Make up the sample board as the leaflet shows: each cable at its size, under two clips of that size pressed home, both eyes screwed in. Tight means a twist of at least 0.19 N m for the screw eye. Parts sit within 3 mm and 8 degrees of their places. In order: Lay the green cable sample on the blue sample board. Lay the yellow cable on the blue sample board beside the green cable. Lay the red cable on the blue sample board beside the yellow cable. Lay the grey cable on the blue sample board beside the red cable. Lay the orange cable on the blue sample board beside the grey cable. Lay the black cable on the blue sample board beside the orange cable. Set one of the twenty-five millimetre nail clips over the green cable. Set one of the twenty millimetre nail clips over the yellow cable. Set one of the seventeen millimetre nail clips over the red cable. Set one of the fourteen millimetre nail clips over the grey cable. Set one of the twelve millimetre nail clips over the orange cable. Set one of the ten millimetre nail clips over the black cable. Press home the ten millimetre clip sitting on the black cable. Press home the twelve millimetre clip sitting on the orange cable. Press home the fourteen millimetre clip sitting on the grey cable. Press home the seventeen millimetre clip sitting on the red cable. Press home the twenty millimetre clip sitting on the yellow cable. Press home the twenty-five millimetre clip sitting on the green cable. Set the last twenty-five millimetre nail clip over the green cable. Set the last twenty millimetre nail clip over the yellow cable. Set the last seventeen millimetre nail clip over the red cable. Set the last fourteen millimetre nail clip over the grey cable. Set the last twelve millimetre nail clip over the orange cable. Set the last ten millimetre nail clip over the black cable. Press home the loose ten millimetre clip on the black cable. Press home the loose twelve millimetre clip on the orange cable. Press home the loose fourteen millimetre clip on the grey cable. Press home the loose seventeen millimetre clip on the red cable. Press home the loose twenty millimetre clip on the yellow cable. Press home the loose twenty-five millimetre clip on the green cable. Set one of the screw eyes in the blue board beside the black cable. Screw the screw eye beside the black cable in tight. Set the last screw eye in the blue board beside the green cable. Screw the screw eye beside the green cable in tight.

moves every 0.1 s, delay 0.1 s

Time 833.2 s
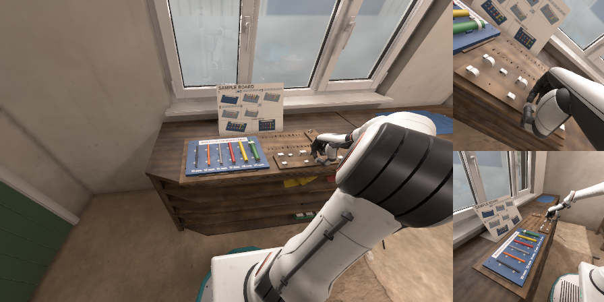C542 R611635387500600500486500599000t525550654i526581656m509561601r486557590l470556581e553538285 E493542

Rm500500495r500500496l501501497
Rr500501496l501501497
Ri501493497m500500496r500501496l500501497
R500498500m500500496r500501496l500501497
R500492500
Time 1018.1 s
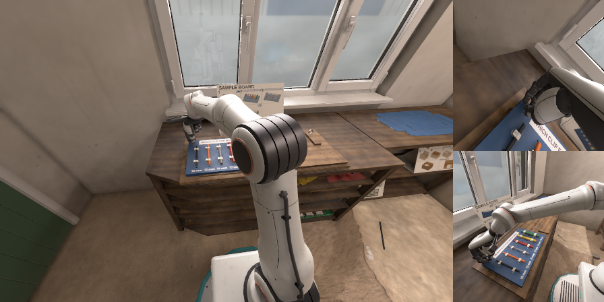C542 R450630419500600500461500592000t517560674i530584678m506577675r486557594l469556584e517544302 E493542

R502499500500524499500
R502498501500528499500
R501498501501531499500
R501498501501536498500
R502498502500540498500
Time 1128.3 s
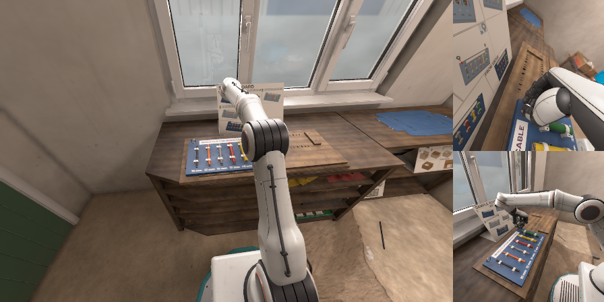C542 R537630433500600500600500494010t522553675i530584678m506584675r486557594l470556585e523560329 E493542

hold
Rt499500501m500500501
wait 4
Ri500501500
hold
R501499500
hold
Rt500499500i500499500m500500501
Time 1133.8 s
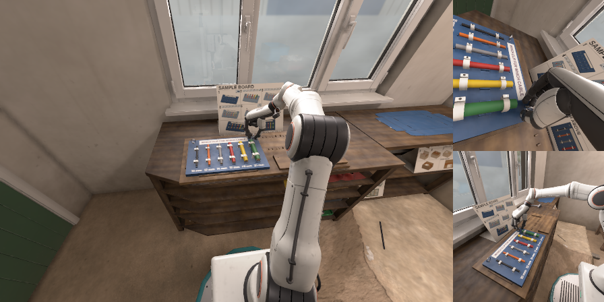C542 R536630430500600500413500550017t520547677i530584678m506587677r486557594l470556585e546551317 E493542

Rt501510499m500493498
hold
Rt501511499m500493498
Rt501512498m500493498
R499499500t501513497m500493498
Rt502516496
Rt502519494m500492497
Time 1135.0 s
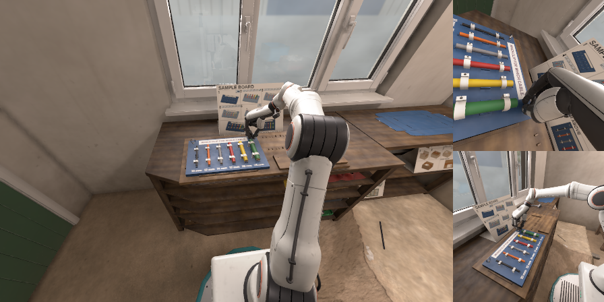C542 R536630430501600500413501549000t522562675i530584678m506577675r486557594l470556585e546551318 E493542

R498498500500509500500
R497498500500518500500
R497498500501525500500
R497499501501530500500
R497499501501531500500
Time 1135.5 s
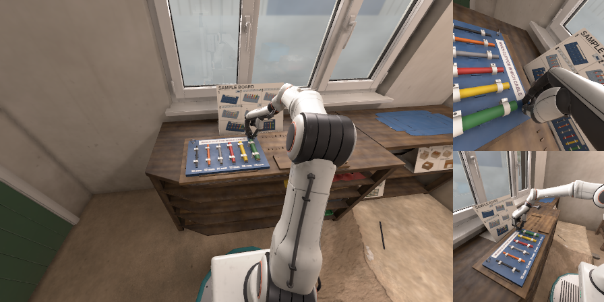C542 R536630430500600499431501572000t522562675i530584678m506577675r486557594l470556585e543545309 E493542

R498498501501529499500t499499500m500493498
R498498501501526499500
R499499501502524499500m500493498
R500499500501522499500t500504498m501492496
R500499500501521499500t501508497m501491495
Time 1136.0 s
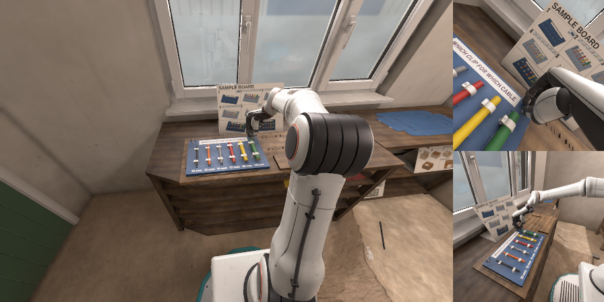C542 R535630431499600500475500597003t520557676i530584678m506577676r486557594l470556585e539541300 E493542

R501500500501520499500t503512495m501491495
R501499500501520498500
R501499500500520498500
R501498500500520499500
R501498500500521499500
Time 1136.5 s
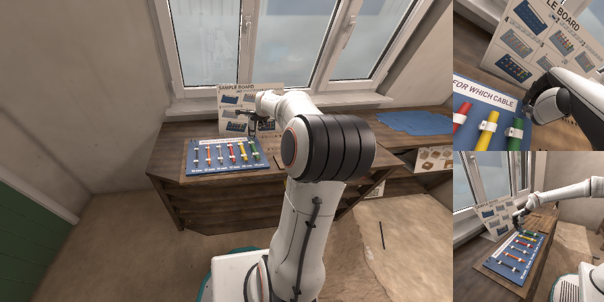C542 R535630432499600500512500599000t522559675i530584678m506576675r486557594l470556585e536540298 E493542

R501499501500523499500
R501499502500526499500
R501498501500530499500
R502498502500537499500
R502498502500541499500
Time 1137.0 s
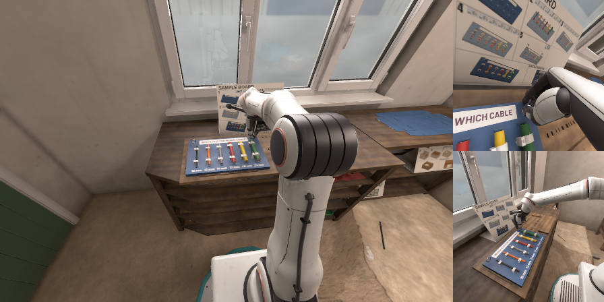C542 R535630432499600500559501581001t522558675i530584678m506576675r486557594l470556585e531543304 E493542

R502498501500542498500
R502498501499540498500t501507499m500492496
R502498500499531499500t501506500m500491495
R501499499499520500500t501506500
R500499498498510500500t502509499m500491495
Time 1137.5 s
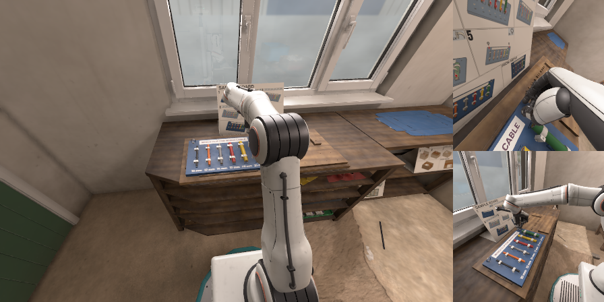C542 R536630433500600502597500525004t521555677i530584678m506577676r486557594l470556585e525552319 E493542

Rt503516496
Rt504519493
hold
Rt500492500m500505500
hold
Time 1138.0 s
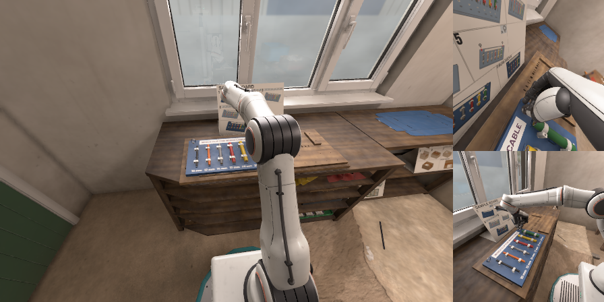C542 R536630433500600500598500520000t522562675i530584678m506577675r486557594l470556585e525553320 E493542

R501498499t500486502m501505500
Rt499488502m501505500
Rt499494500m500506501
Rt499499500m499504502
Rt499501499
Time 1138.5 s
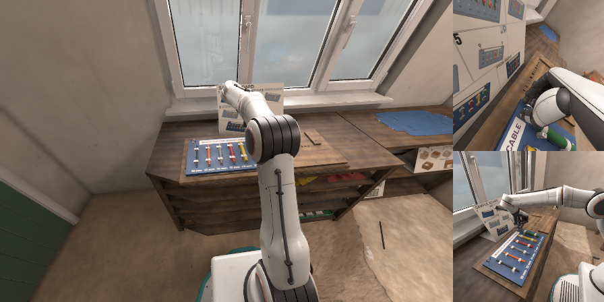C542 R536630433500600500598500520018t521546677i530584678m506586676r486557594l470556585e525553321 E493542

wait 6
R501499499
hold
hold
R501499500
hold
R501498499
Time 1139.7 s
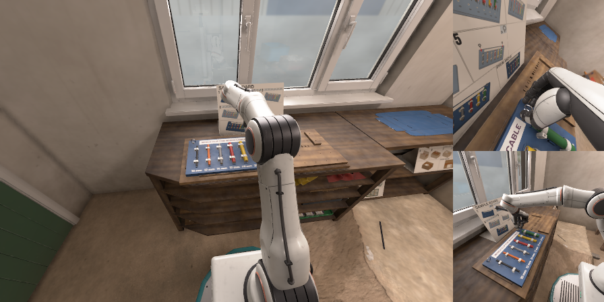C542 R536630433500600500598500520017t520547677i530584678m505586677r486557594l470556585e525553321 E493542

R500494499
R500489499500496500500
R500485499500491500500
R500487498500483500500
R499492498500471501500
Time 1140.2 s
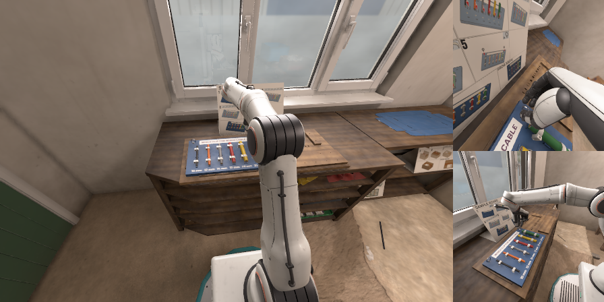C542 R536625433501600499594500534017t520547677i530584678m505586677r486557594l470556585e526550316 E493542

R498496497500463501500
R498498497501460501500
R499499497501461501500
R500499496501465501500
R500498497502470501500
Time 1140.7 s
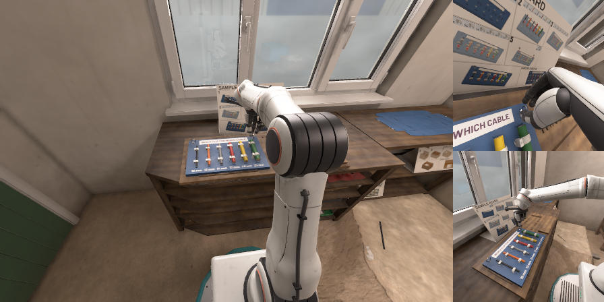C542 R535624432501600498548501588017t520547677i530584678m505586677r486557594l470556585e533541301 E493542

R500498497502474502500
R500498497501478502500
R501499498501480501500
R501500498500481501500
R501500498500482502500
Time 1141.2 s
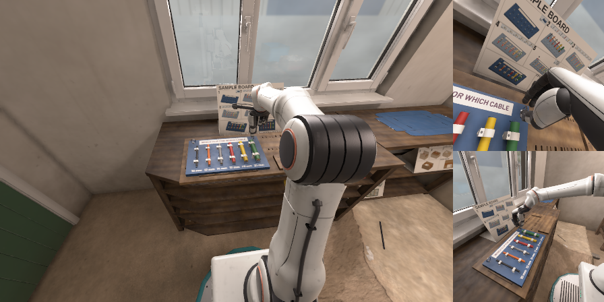C542 R535624432501600500507500600017t520547677i530584678m505586677r486557594l470556585e536540297 E493542

R501499498500482502500
R501499498500482501500
R501499498500482501500
R500499498500481502500
R501499497500479502500
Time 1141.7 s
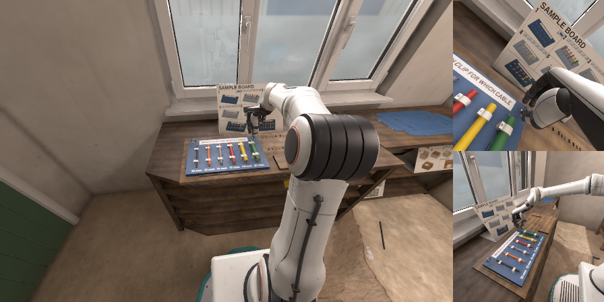C542 R535624431501600500472500596017t520547677i530584678m505586677r486557594l470556585e539541300 E493542

R501499497500477501500
R501500498500476501500
R501500498500474501500
R502500498499472502500
R502499498499470502500
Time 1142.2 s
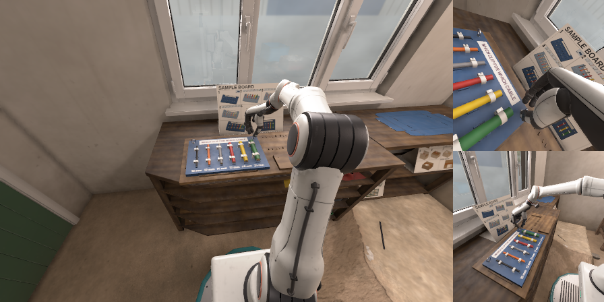C542 R536624430501600501430500572017t520547677i530584678m505586677r486557594l470556585e543545309 E493542

R503500498499467501500
R503501498498466501500
R502505498498472501500
R501511498498483501500
R500512498498493501500
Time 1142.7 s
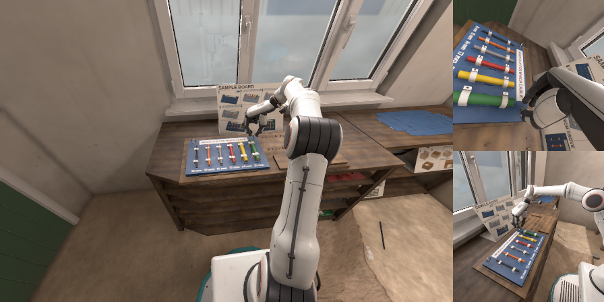C542 R537626429500600501404500527017t520547677i530584678m505586677r486557594l470556585e548556324 E493542

R500512499
R500508499
hold
hold
hold
Rt501510499m500493498
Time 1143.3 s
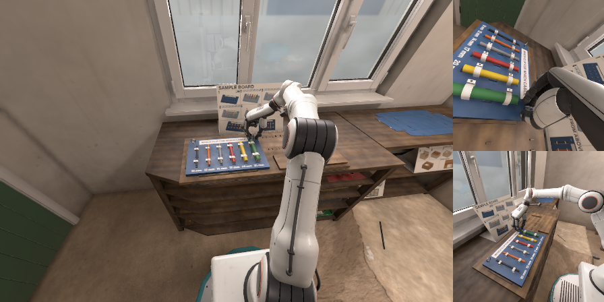C542 R537630429500600500403500526017t520547677i530584678m505586677r486557594l470556585e548557325 E493542

hold
Rt501511499m500493498
Rt502512498m501493498
Rt502513497
Rt502515496m501493498
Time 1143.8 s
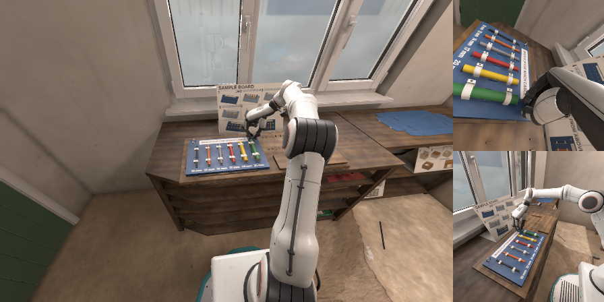C542 R537630429500600500403500525006t521555677i530584678m506580676r486557594l470556585e548557325 E493542

Rt503518494m501492497
Rt503519494m500491496
R498499499500500500500t503519493m500491495
Rt503519493m500491495
hold
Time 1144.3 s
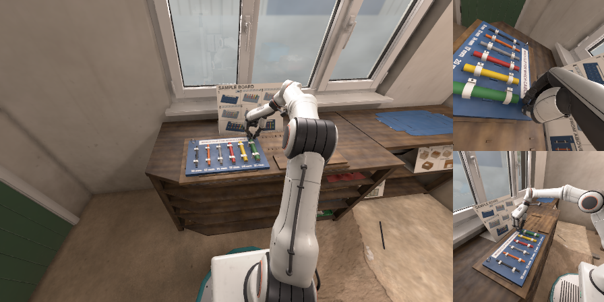C542 R537630429500600500403500525000t522561675i530584678m506578675r486557594l470556585e548558326 E493542

R498498500
hold
hold
R498498499501507500500
R497498499501516500500
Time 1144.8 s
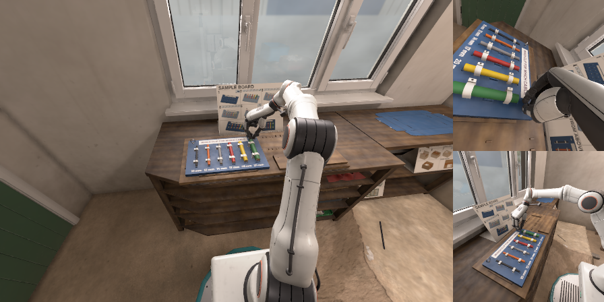C542 R537630430500600500404500529000t522563675i530584678m506577675r486557594l470556585e548557324 E493542

R497498499500526500500
R496498500500532500500
R496498501501534500500t499498500m500493498
R497498501502533499500t499497500
R498498501502531499500t500497500
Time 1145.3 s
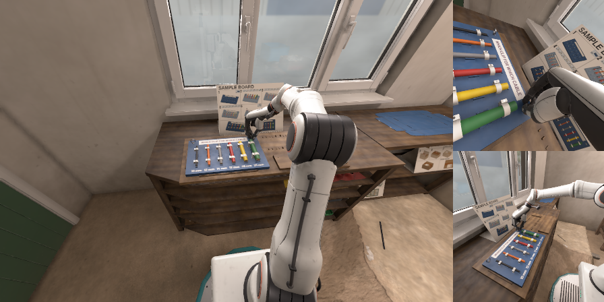C542 R535630430500600498435501576001t521559676i530584678m506577676r486557594l470556585e543546310 E493542

R499499500502528499500t500501499m500492497
R500499500502526499500t502507498m501491496
R500499500501524499500t503513496m501491495
R501499500501522499500
R501499500501521499500
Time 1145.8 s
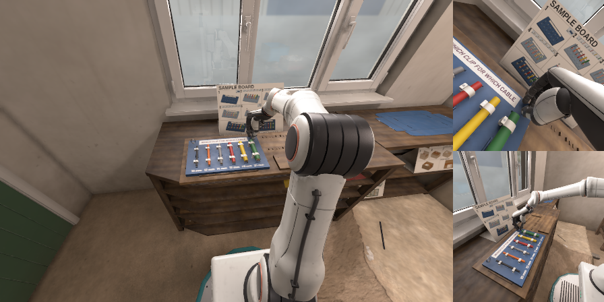C542 R535630431499600499477501597002t521557676i530584678m506577676r486557594l470556585e539541300 E493542

R500499500501520499500
R500499501501520498500
R501498501501520498500
R501498501500520499500
R500499501500521499500
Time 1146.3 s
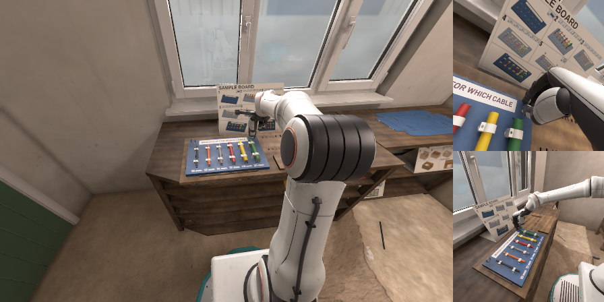C542 R535630432499600500515500599001t522558676i530584678m506577675r486557594l470556585e536540298 E493542

R501499501500523499500
R501498501500525499500
R501498501500529499500t501507499
R502498502500535498500t502510498
R503498502500541498500t502513496m500491495
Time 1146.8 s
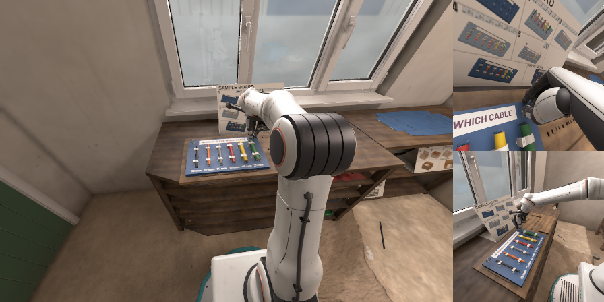C542 R535630433499600500563500578003t521556677i530584678m506577675r486557594l470556585e531542303 E493542

R503499501500543498500t503519494
R503499501499541499500t504522492
R502499501499532499500t504522491
R502498500499521499500
R502498500499512499500
